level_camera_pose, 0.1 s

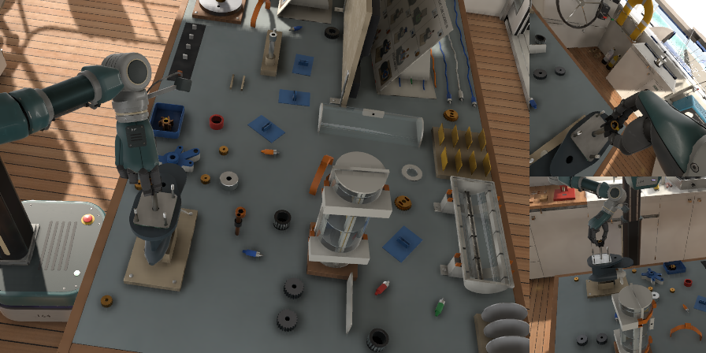R -153 880 671, 1 100 -2, 24 -2 -97, 17, tips 14 30 124, 25 63 126, 7 60 125, -10 43 56, -22 42 51. Camera 1163, 7 78 62, 100 -9 0
R462720418501600498524498403017t500500500i500500500m500500500r500500500l500500500

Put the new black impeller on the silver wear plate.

R462720418501600498524498403002t504516495i497487496m500496499l501500500
